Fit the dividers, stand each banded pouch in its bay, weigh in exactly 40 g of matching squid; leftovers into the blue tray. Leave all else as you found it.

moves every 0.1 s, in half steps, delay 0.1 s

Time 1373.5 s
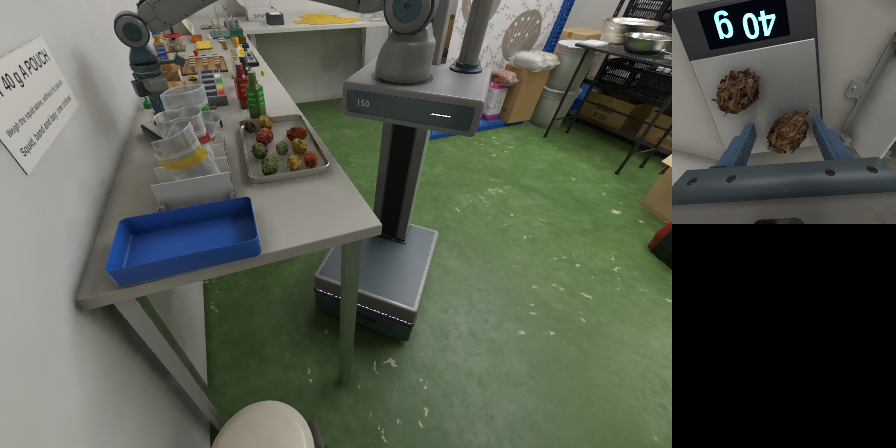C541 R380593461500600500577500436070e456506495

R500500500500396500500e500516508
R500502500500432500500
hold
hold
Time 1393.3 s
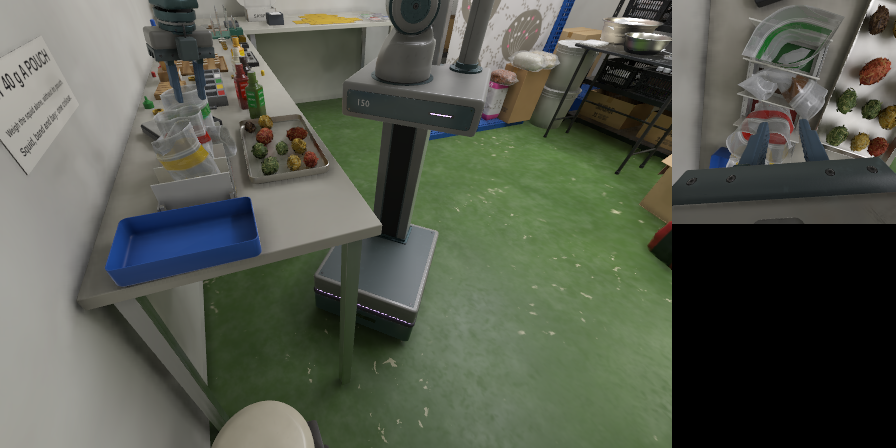C541 R426558414491600501576506565037e483450465

hold
hold
hold
R499500498
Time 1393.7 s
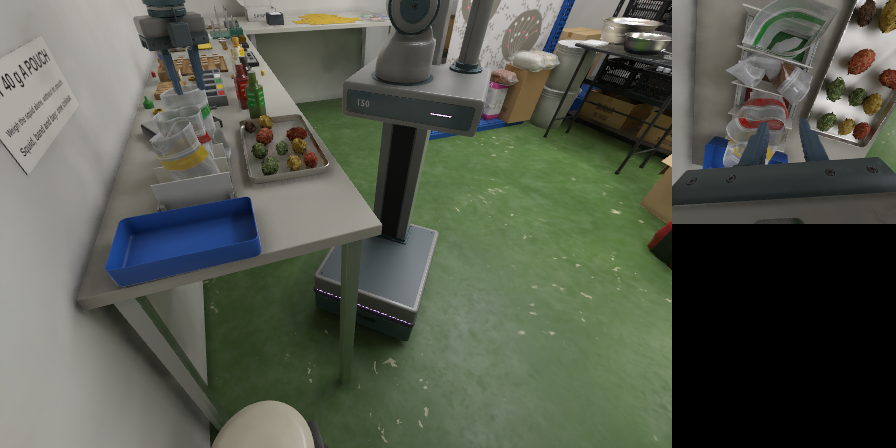C541 R427554413500600500575500566037e481451466

hold
hold
hold
hold
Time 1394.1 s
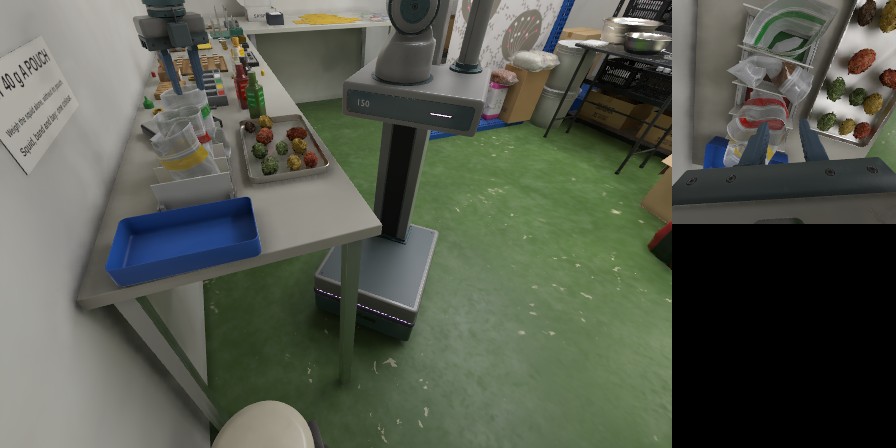C541 R427554413500600500575500566037e481451466

hold
hold
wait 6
E502500
E515500
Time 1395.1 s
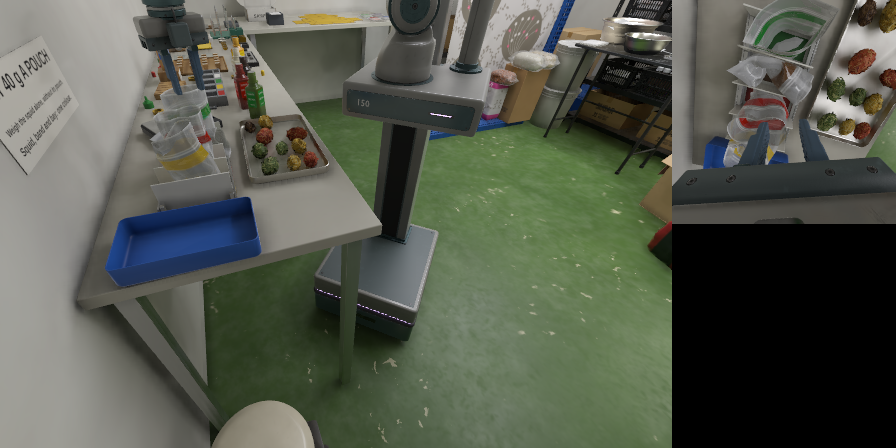C541 R427554413500600500575500566037e481451466

E540501
E572501
E605501
E632502
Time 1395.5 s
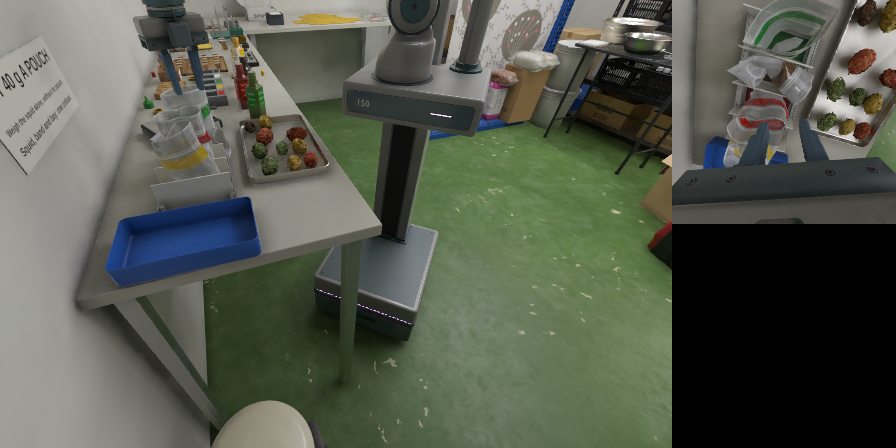C541 R427554413500600500575500566037e481451466

E652502
E660502
E658502
E645502
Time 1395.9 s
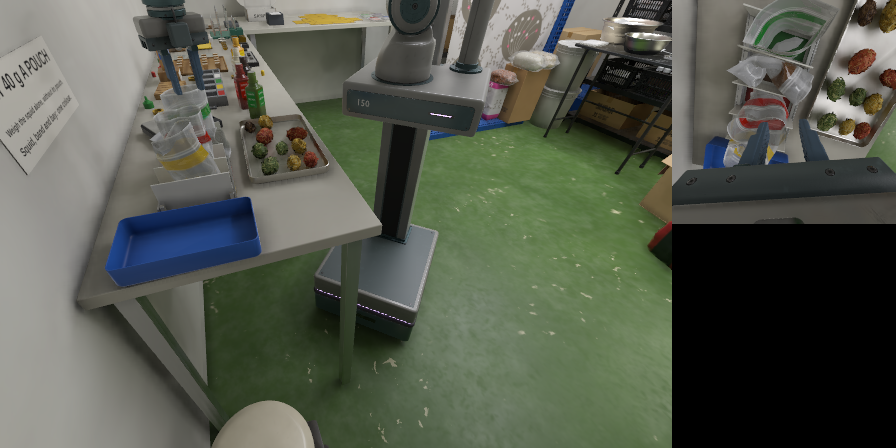C541 R427554413500600500575500566037e481451466

E623502
E591501
E556501
hold
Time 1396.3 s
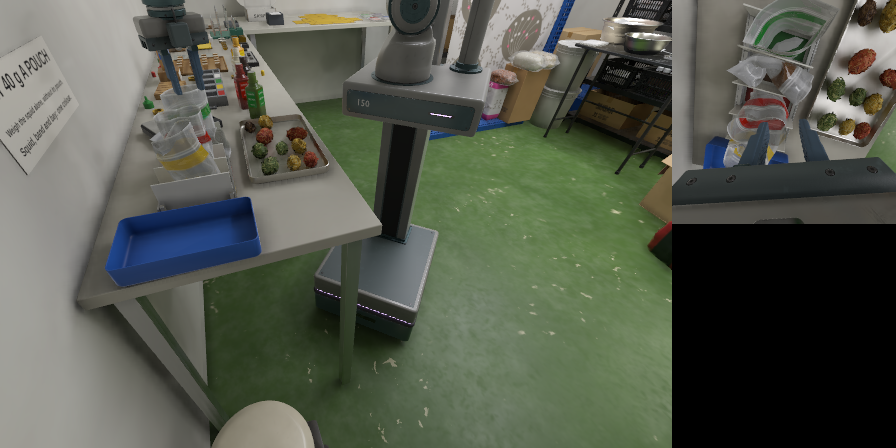C541 R427554413500600500575500566037e481451466

hold
hold
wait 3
E498500
E485499
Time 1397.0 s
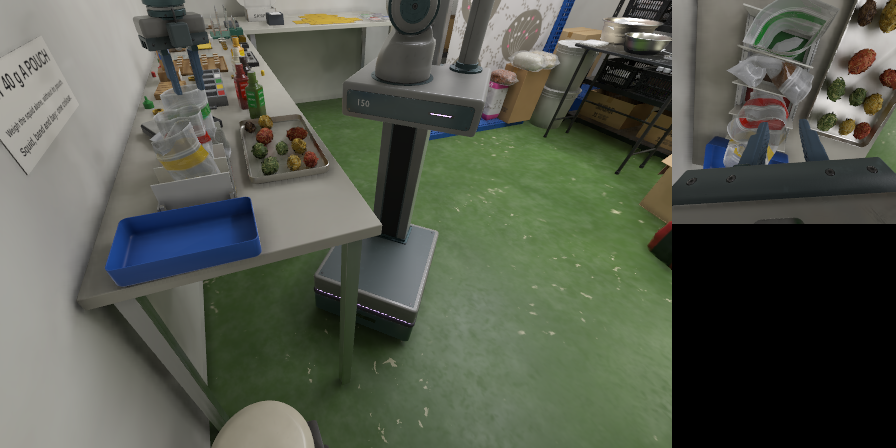C541 R427554413500600500575500566037e481451466

E459499
E426499
E393499
E366498
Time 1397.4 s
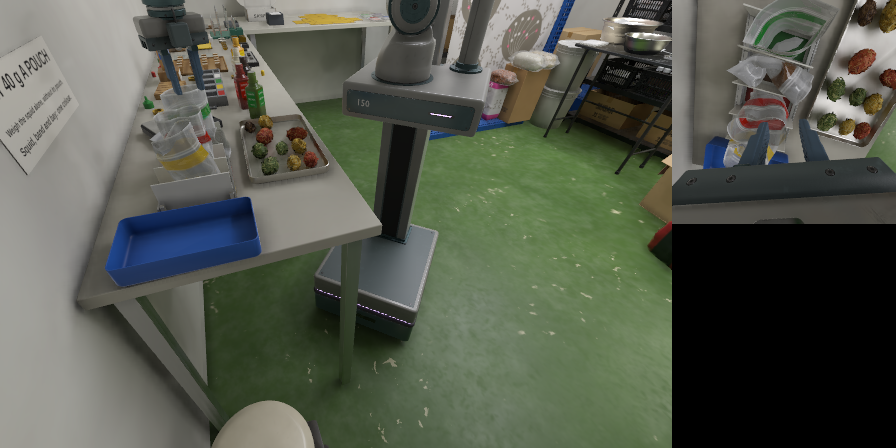C541 R427554413500600500575500566037e481451466

E347498
E340498
E344498
E359498
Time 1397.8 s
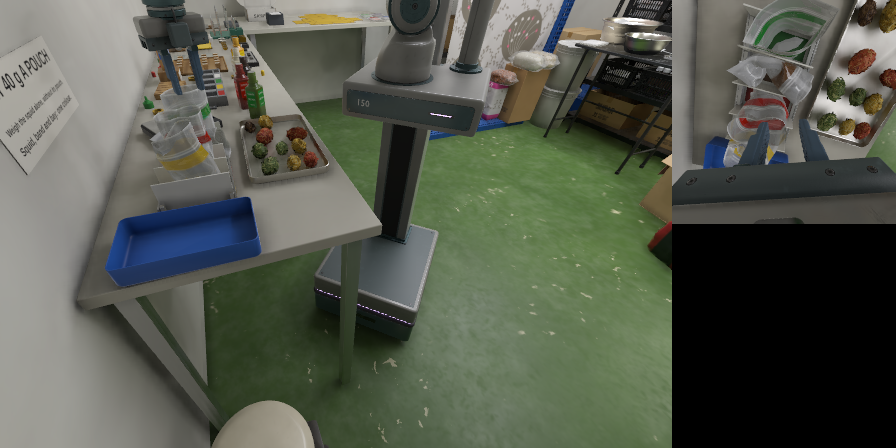C541 R427554413500600500575500566037e481451466

E384498
E418499
hold
hold
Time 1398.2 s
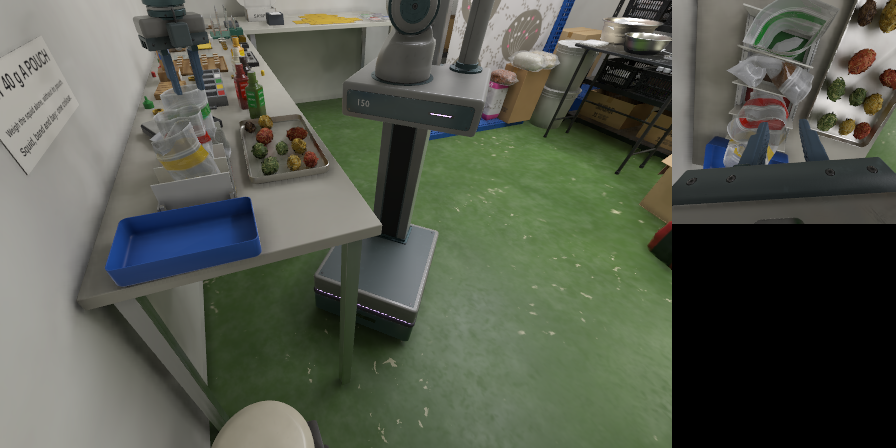C541 R427554413500600500575500566037e481451466

hold
hold
hold
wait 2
R481500528500510500532
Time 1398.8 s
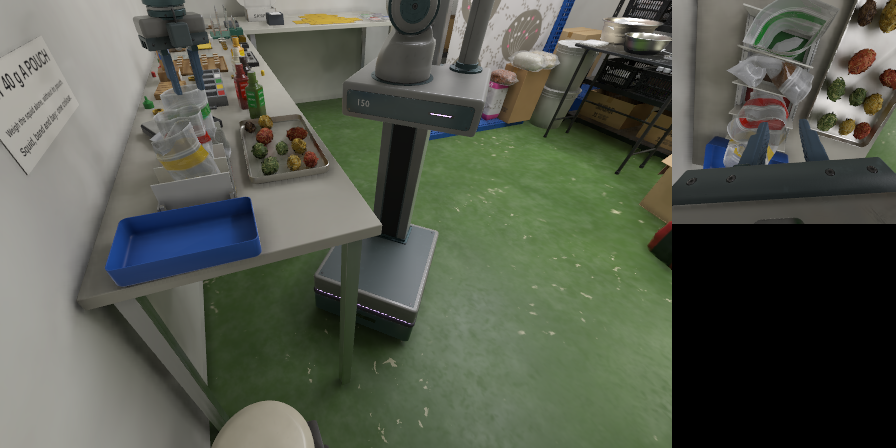C541 R427554413500600500575500566037e481451466

R460500559500520500500
R441502584499530498500
R434502594500534500500
R433502597500538500500
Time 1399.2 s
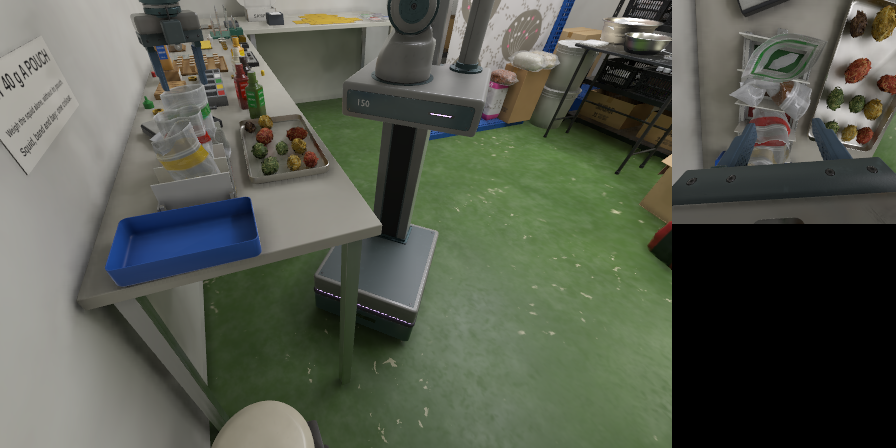C541 R420554422500600500583500556069e480452470

R434502598500538500500
R432510599500538500500
R433520597500536500500
R437538591500534500500
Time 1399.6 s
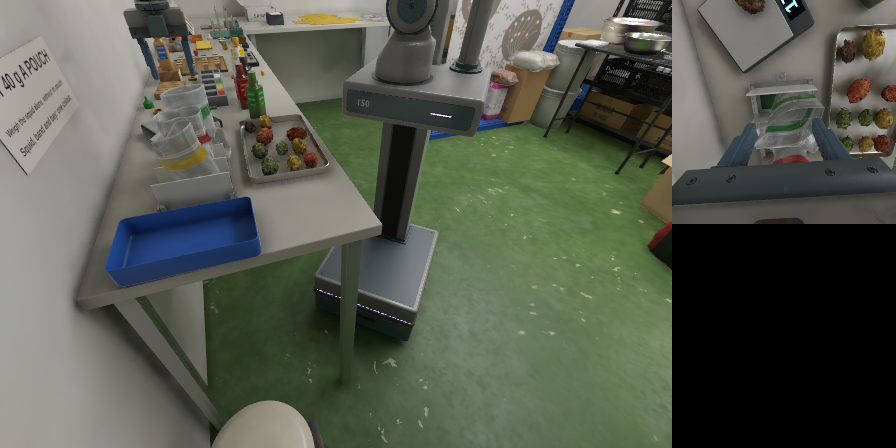C541 R406555442500600500595500533069e476456477

R440552587501532502500
R444566581501530502500e461562530
R445570578501530502500
R446572578500530500500
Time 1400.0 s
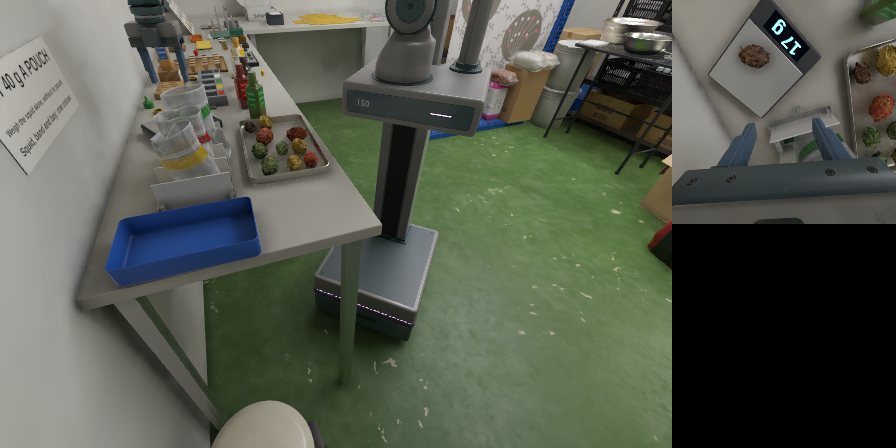C541 R395563458500600500599500512069e469467482

R447570575500528500500
R454564566501524502500
R463550551501520502500
R480526528
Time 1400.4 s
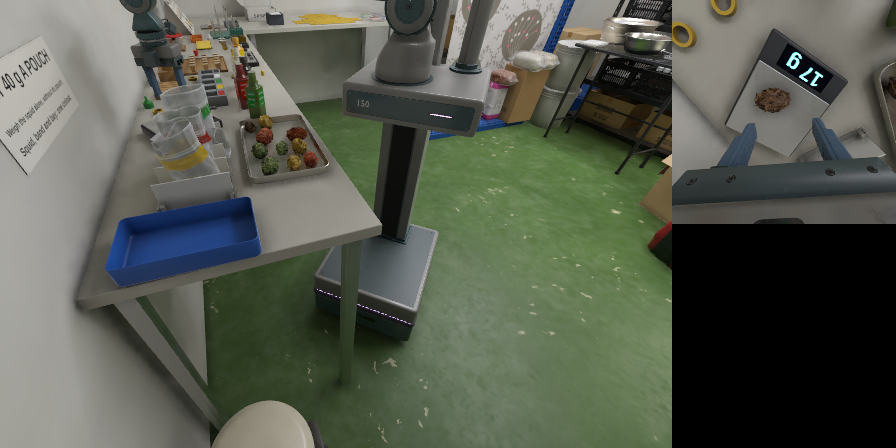C541 R383579475500600500600500490069e461482487

R493508509
hold
hold
R500526500
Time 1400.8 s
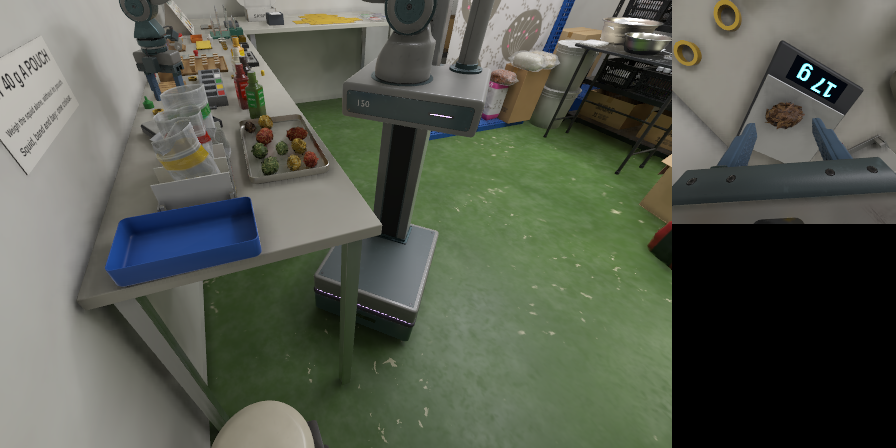C541 R380583478500600500599500485069e459487488

R500550500500498500500
R502564499500496500500
R500554500500494500500
R503534501
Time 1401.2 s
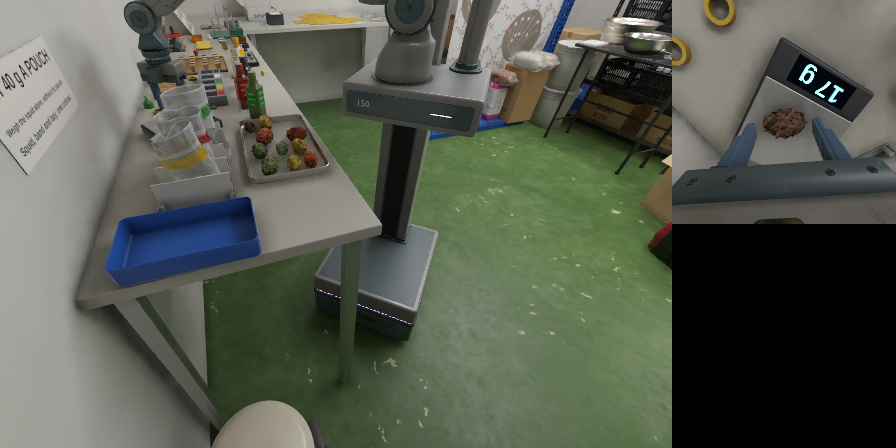C541 R380591478500600500599500487069e458491488

R498512501
hold
R500498500500500500480
hold
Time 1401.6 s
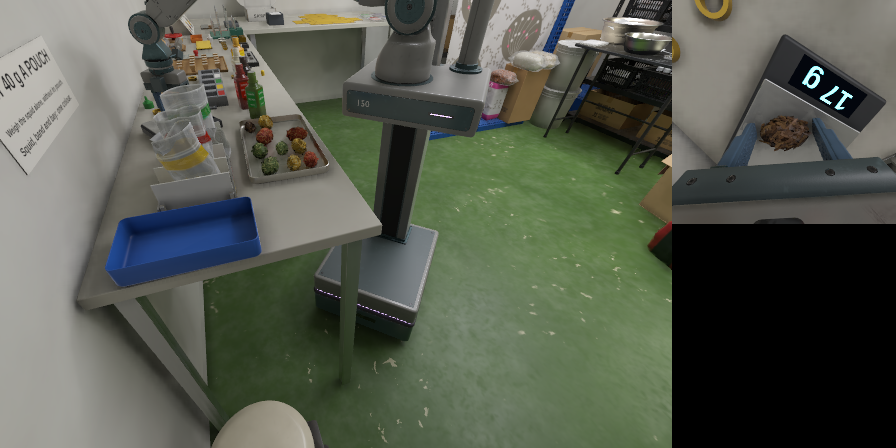C541 R380595479500600500599500489069e457494488

hold
R500500500500500500496
hold
hold
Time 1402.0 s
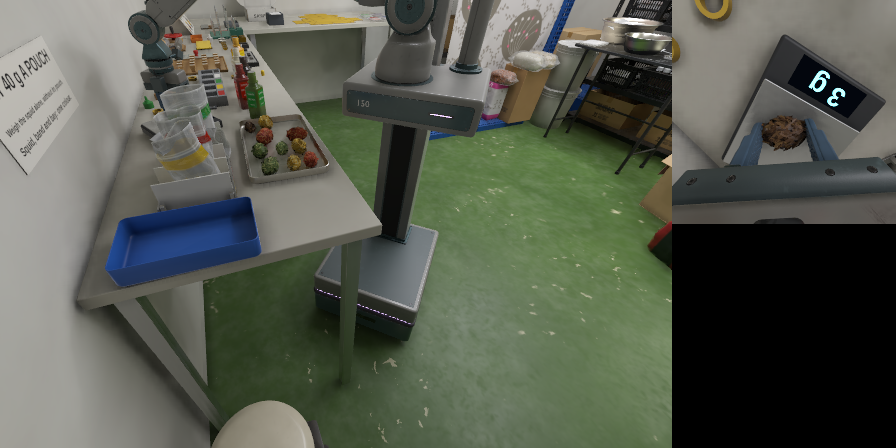C541 R380595479500600500599500489049e457494488

hold
hold
R502468499
R508440499
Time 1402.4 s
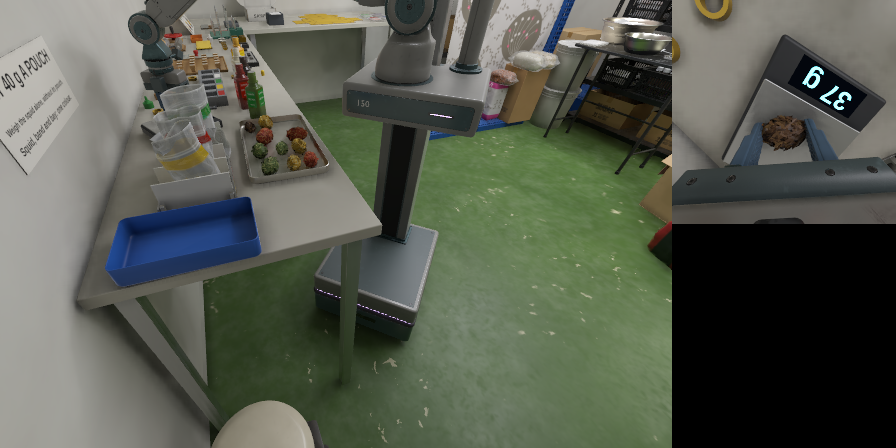C541 R380595479500600500599500489049e457494488

R537434499
R574456499
R598480499
R607498500e550420520
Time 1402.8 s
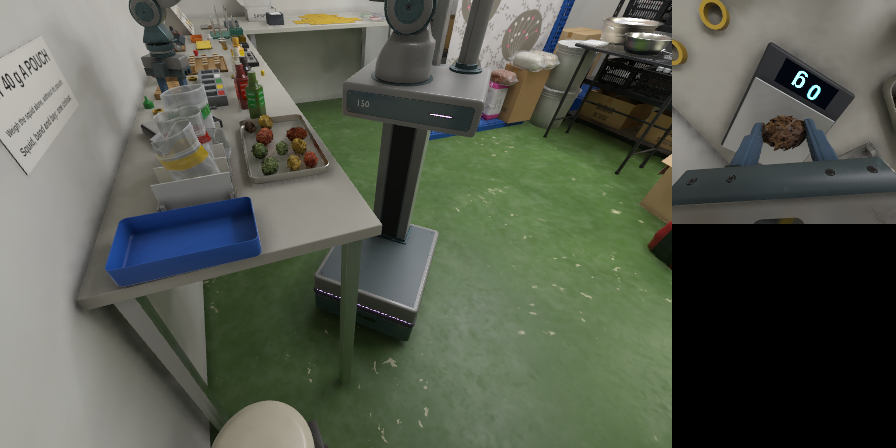C541 R387584478500600500599500489049e462481489

R611508500500500500500e547432517
R611510500
R611510500
R611510500
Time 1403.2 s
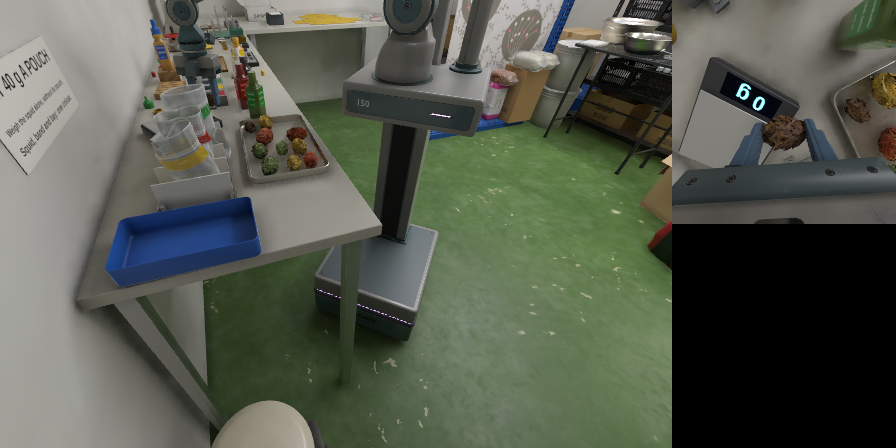C541 R410585479499600500599501488049e472465492

R611510500
R613510499
R613510499
R610510498
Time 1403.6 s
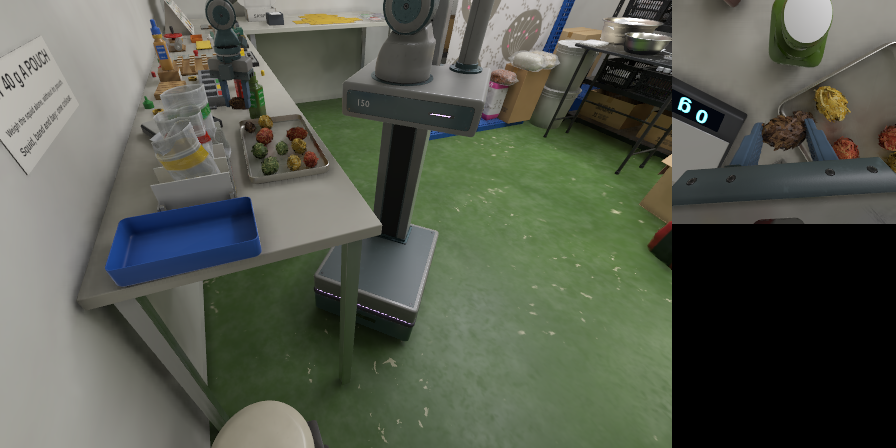C541 R430587479499600500599501488049e481455491

R609510501
R607512500
R593514499
R572514500
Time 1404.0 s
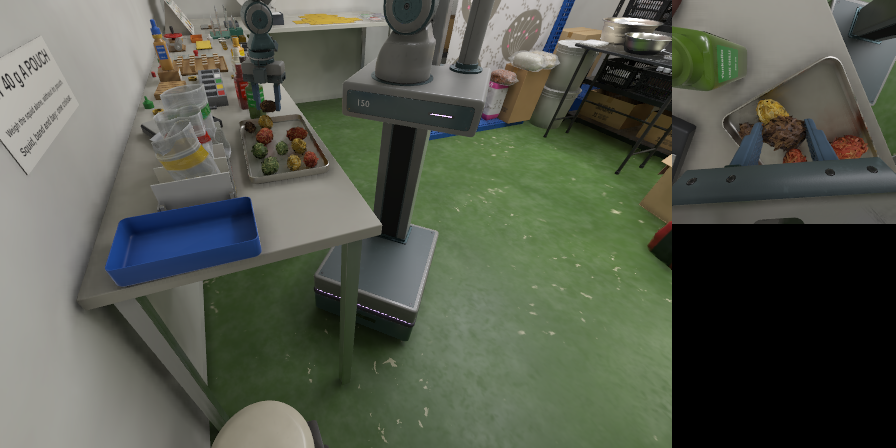C541 R455589479499600500599501488049e487449487

R541508500
hold
hold
hold
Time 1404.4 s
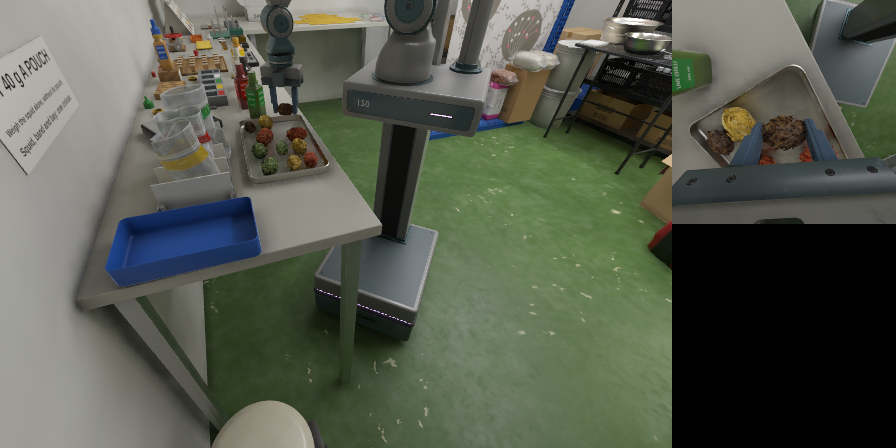C541 R465591479500600500599500488049e488447484

hold
hold
R501524502
R501548502
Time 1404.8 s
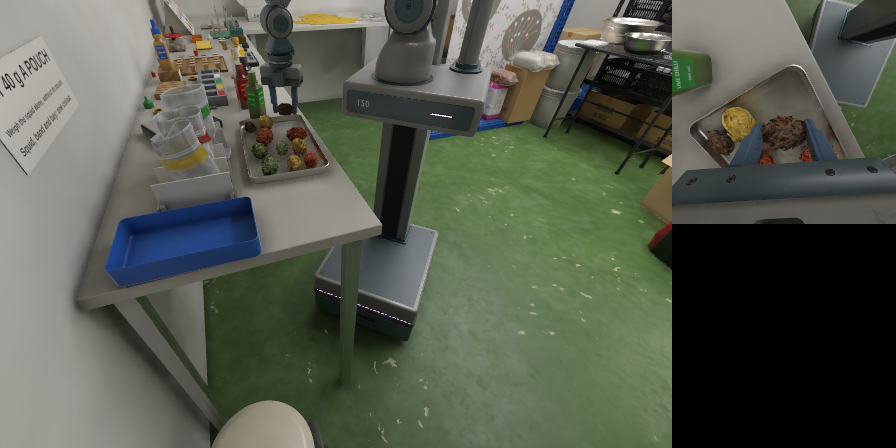C541 R465591479500600500599500488049e488447484

R500558500500498500500
R499552498500498500512
R500532500
hold
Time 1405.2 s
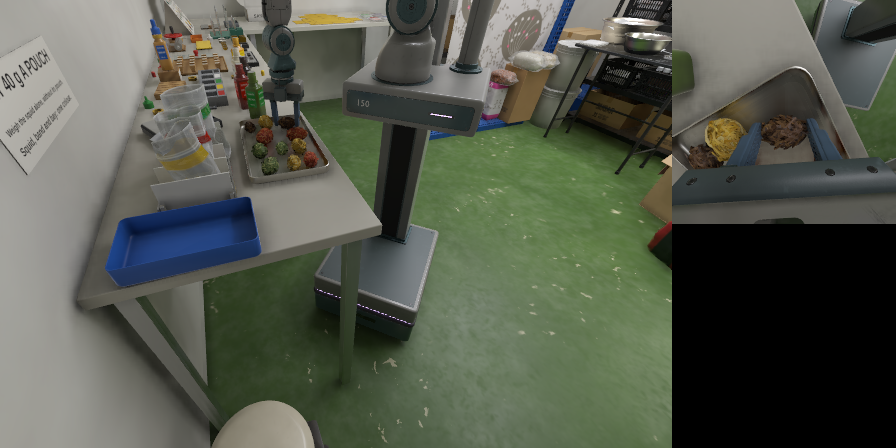C541 R465601479500600500599500489055e478455480

hold
hold
hold
R500468500
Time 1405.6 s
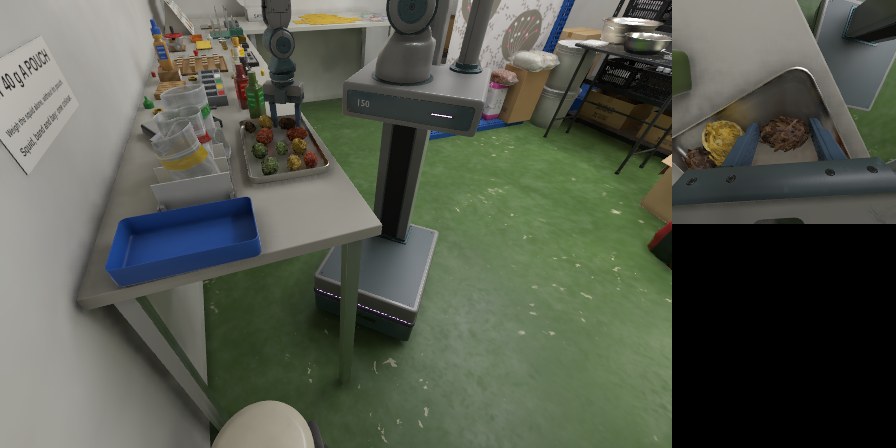C541 R465602479500600500599500489061e477456479

R500438496500502500500
R505432481500512500500
R509450461500522500500
R510474443500532500500
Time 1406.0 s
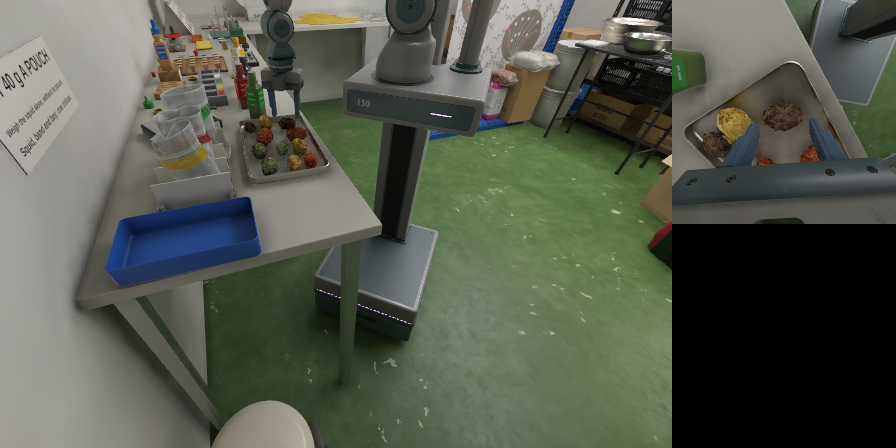C541 R465592476500600500599500484061e485449482

R512490436500538500495
R514500433500540500500
R514502431500540500500
R514502431500538500500
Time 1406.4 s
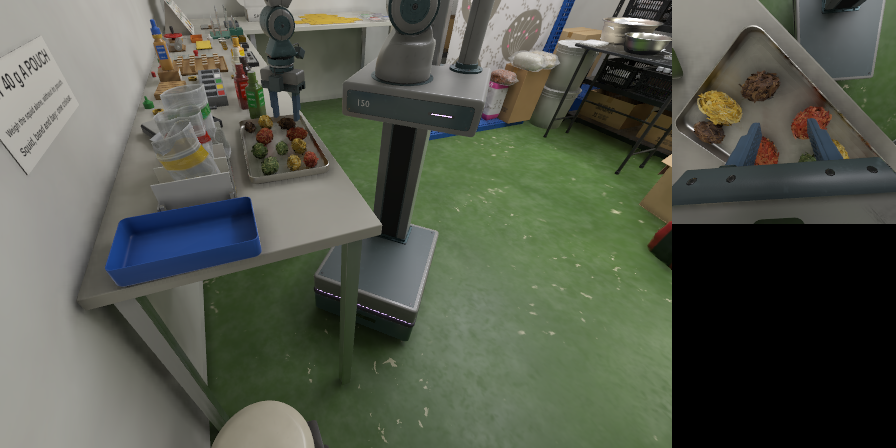C541 R468590464500600501591500458056e488445471

R514500431498538501500
R514500431498540501500
R514500431499540498500
R514502431499538498500
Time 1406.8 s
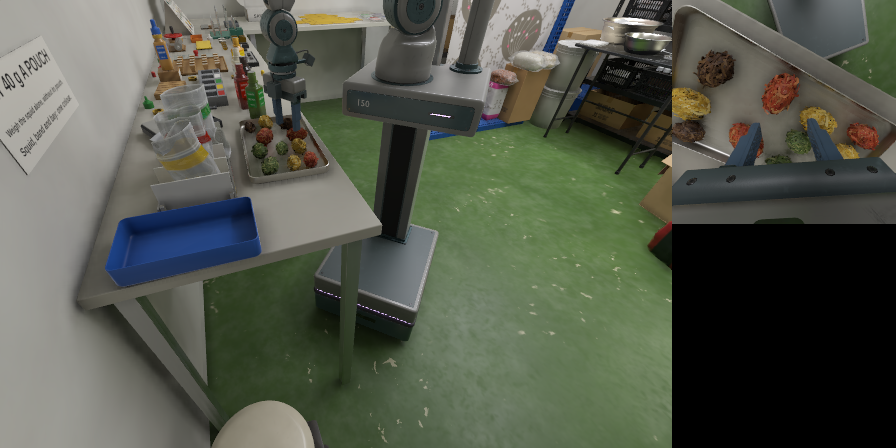C541 R471590450499600500576501435056e489445458

R514502431500538500500
R514500431498540501500
R514500431498540501500
R514500431500540500500
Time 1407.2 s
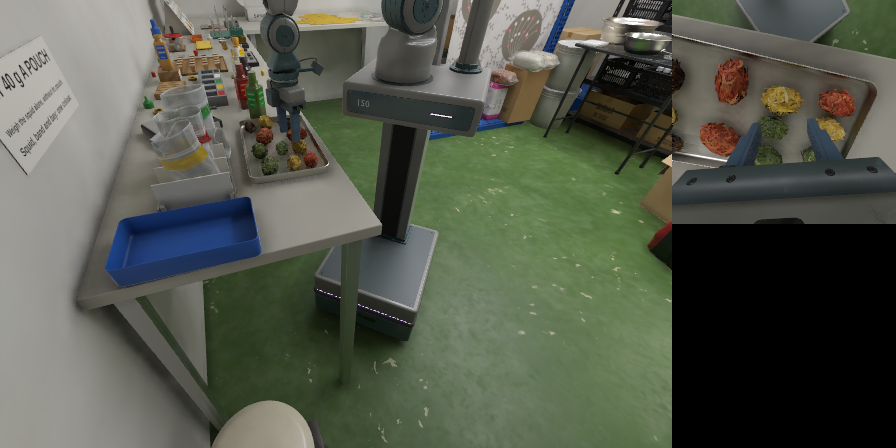C541 R473590436500600500555500416056e492446446

R514502433500538500500
R515500435499536498500
R512500442499532498500
R506500465500522500500
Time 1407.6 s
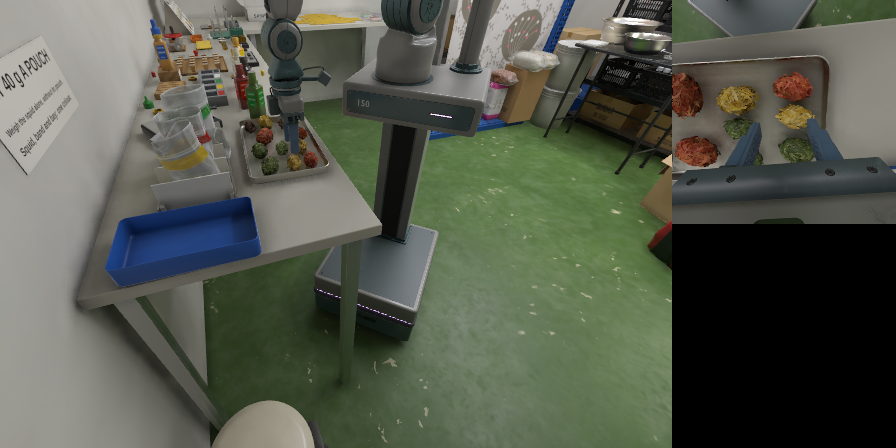C541 R476590424500600500534500406056e496447435

hold
hold
hold
hold
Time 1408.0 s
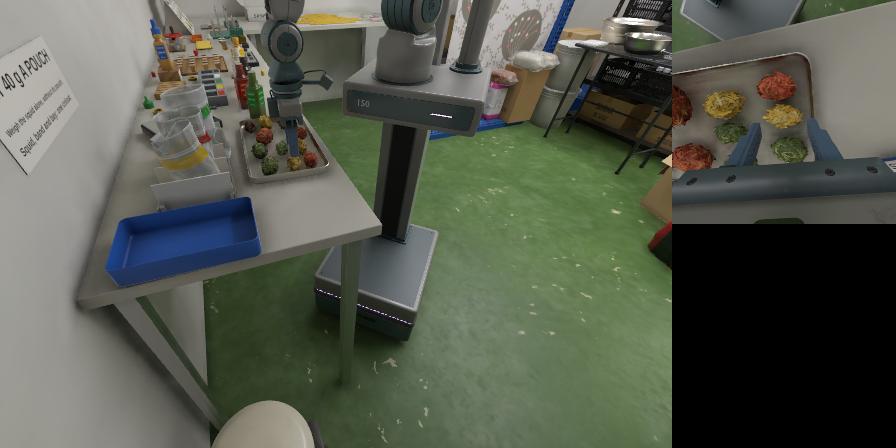C541 R477590420500600500524500403056e498447431

R500524500500494500500
R501548502500490500500
R501562502500488500500
R500554500500490500500
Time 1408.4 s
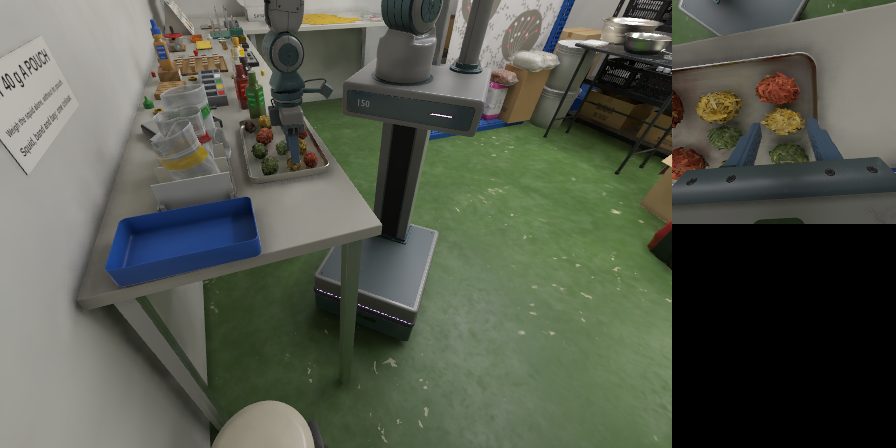C541 R477596420500600501528501404056e495451429

R500534500498494501500
hold
hold
R501498502500500500488
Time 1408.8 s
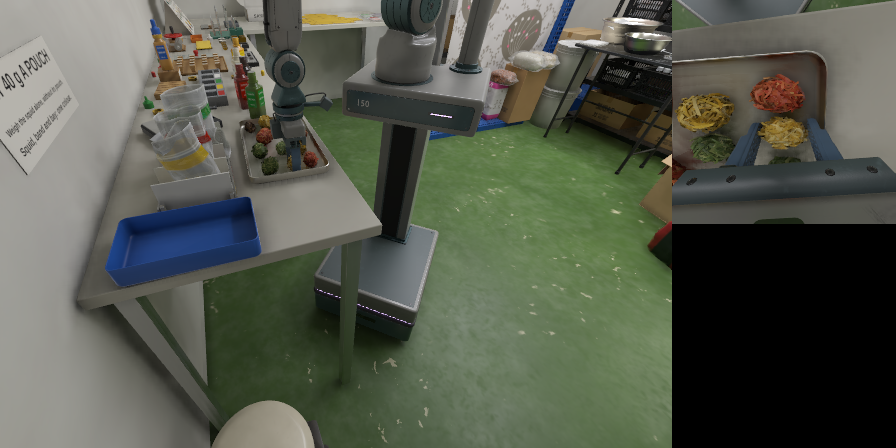C541 R476602420500600500532500405056e488457428

hold
R500500500
hold
hold
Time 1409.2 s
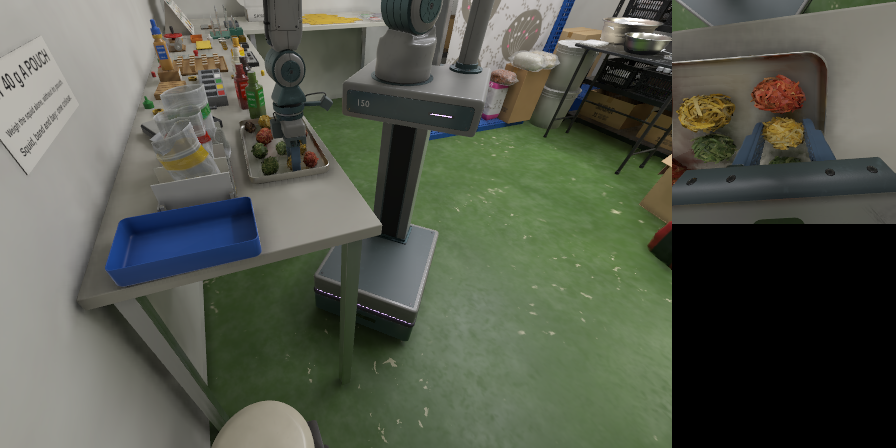C541 R477602420500600500532500405046e488457428

hold
R500468500
R497438503500498500500
R480426519500490500500
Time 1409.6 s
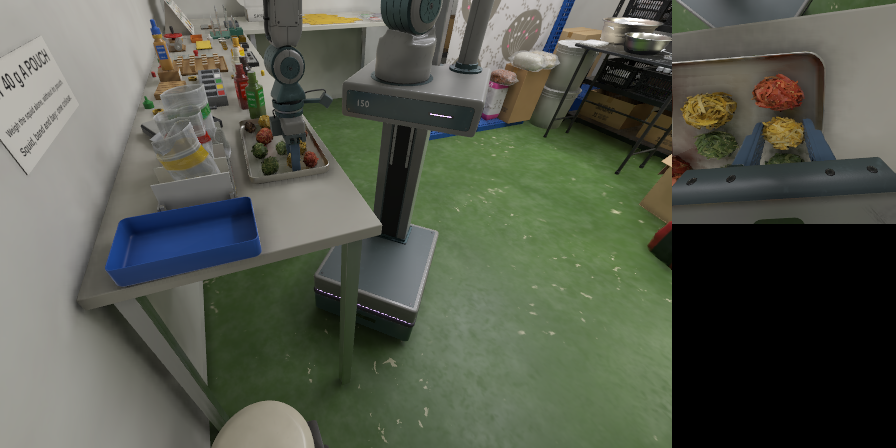C541 R476598420500600500532500405046e490455428

R458440540502480499500
R434458559502470499500
R424474570500462500500
R420482576500460500500
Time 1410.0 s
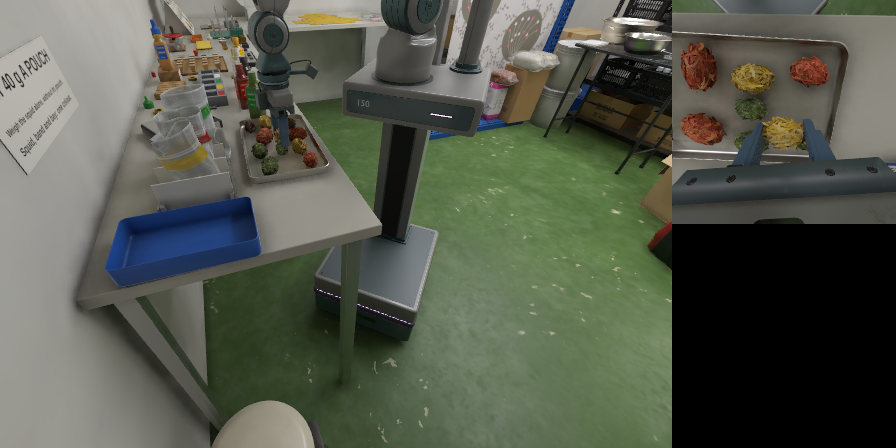C541 R467587428500600500547500412046e495446439

R418482577500460500500
R418482577500460500500
R418482577501460502500
R420484576501462502500
